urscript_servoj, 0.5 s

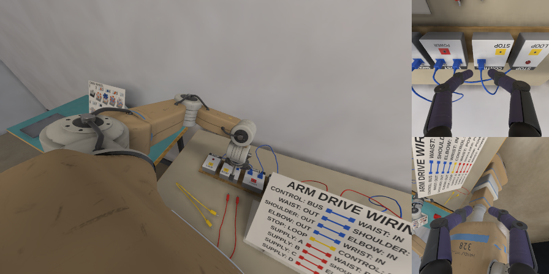R joints 144 47 -125 100 -84 58 -99, 315 -300 1280, -20 36 -91, -57 -80 -19, 28, tips 0 -23 146, 0 22 146. L joints 70 31 -90 100 -82 -43 95, 434 262 959, 38 16 -91, -45 89 -3, 27, tips 0 22 146, 0 -21 147. Torso joints 652. Base. Head 50 44. Camera 69 62 1526, 46 56 -69, 77 -64 0
servoj([2.5046, 0.8197, -2.1783, 1.7422, -1.4653, 1.0095, -1.7308]) # right
rq_move(197) # right
set_thumb([0.000, -0.023, 0.146]) # right
set_index([0.000, 0.022, 0.146]) # right
servoj([1.2241, 0.5485, -1.5708, 1.7455, -1.4380, -0.7549, 1.6511]) # left
rq_move(201) # left
set_thumb([0.000, 0.022, 0.146]) # left
set_index([0.000, -0.021, 0.147]) # left
set_torso([0.652])
set_base([0.000, 0.000, 0.0000])
set_head([0.8737, 0.7595])

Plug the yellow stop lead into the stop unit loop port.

servoj([2.5042, 0.8186, -2.1792, 1.7402, -1.4655, 1.0096, -1.7325]) # right
rq_move(198) # right
servoj([0.9848, 0.9789, -1.3844, 1.8927, -0.8712, -0.2761, 1.4298]) # left
set_head([0.8711, 0.7599])
